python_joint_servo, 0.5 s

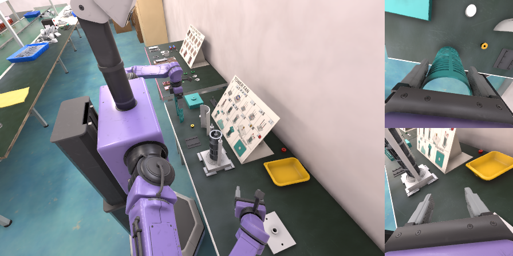R joints 58 100 83 127 160 26 -118, 390 -255 111, 47 75 -46, 85 -53 0, 68. L joints 114 115 60 138 41 113 -13, 299 402 136, 0 0 -100, -2 -100 0, 84. Torso joints 727. Base. Camera 113 -530 812, 19 70 -69, 94 -33 -7
right.servo_j([1.010, 1.752, 1.454, 2.219, 2.798, 0.457, -2.054])
right.gripper.move(0.068)
left.servo_j([1.994, 2.007, 1.047, 2.410, 0.709, 1.971, -0.227])
left.gripper.move(0.084)
torso.move(0.727)
base.move(0.000, 0.000, 0.000)

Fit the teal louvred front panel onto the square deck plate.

right.servo_j([1.009, 1.751, 1.454, 2.219, 2.798, 0.457, -2.053])
left.servo_j([1.982, 1.978, 1.267, 2.419, 0.775, 2.168, -0.506])
left.gripper.move(0.080)
